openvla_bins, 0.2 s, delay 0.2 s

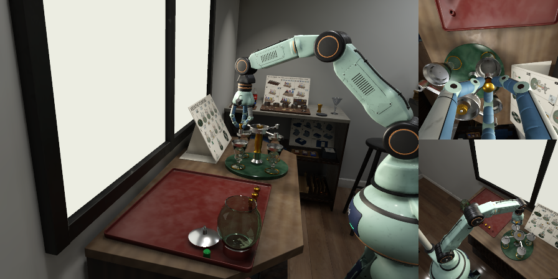R 142 -66 1331, -5 95 31, -64 -27 72, 15, tips 0 -15 146, 14 7 146, -13 8 146. Base. Camera 562, 4 -95 -31

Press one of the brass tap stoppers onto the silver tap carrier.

128 132 129 128 128 128 0 128 128 128 128 128 128 128 128 128 128 128 128
